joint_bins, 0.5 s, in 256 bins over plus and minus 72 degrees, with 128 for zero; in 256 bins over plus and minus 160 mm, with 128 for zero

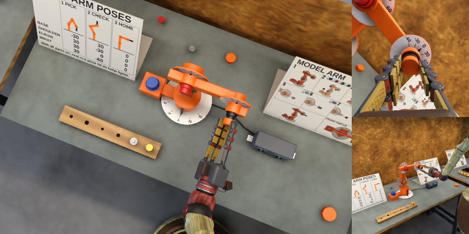R joints -28 -22 83 95 -151 69 114, 608 163 312, 100 2 0, 1 -58 81, 31. Torso joints 264. Base. Camera 405 253 1417, 16 6 -99, 36 -93 0

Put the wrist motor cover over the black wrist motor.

129 130 128 125 127 127 128 41 128 128 128 128
